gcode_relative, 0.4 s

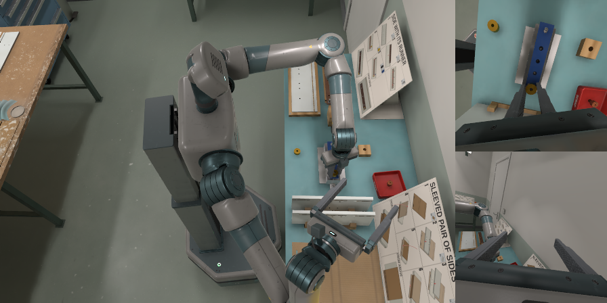R 446 -365 1416, 73 67 -12, 68 -71 17, 128. L 499 -48 925, 0 -1 -100, 97 23 0, 28. Base. Camera 172 -716 2300, -6 52 -85, 99 -8 -12

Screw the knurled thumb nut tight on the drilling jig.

T2 G91 G1 X0.0 Y0.0 Z0.0 A0.2 B-0.1 C5.5 S1.0
